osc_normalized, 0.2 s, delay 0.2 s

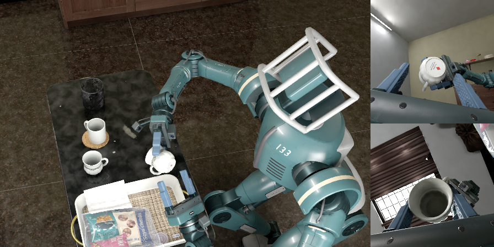R 452 -65 295, 35 93 -10, -20 -3 -98, 65. L 428 6 276, 16 -76 63, -84 -43 -32, 86. Camera 717 821 1483, -24 -62 -74, -95 31 5

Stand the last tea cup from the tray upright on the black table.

[0.023, -0.112, -0.115, -0.199, -0.108, 0.000, 0.00, -0.016, 0.107, -0.090, 0.000, 0.000, 0.000, -0.56]
